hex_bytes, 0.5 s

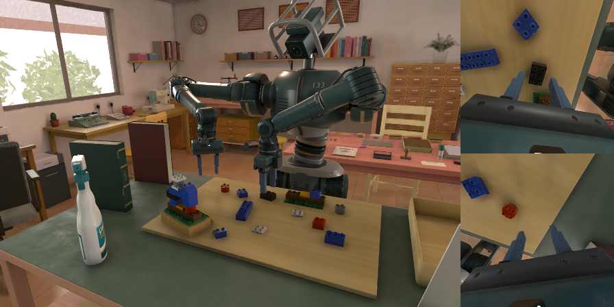R -93 392 1056, 0 100 0, -98 0 -21, 50. L 120 415 953, 0 100 0, 63 0 78, 50. Base. Camera 474, -1 29 96, 100 3 0

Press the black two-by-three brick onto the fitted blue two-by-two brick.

8008008008008008008C47F87F59268007FF7E38B9800800800
